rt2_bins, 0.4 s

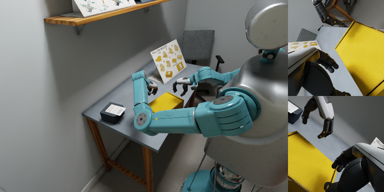R 436 -69 150, 18 4 -98, 98 1 18, 36, tips 15 22 124, 21 72 125, 4 75 125. L 566 67 135, 25 0 -97, -1 100 0, 62, tips 15 -9 124, 21 -85 125, 4 -86 125. Base. Camera -21 625 734, 61 -53 -60, -68 -73 -5

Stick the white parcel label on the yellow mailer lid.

0 128 128 128 128 128 128 143 128 128 128 128 128 128 128 128 128 116 162 139 144 117 174 153 128 119 128 128 138 128 128 137 128 128 128 128
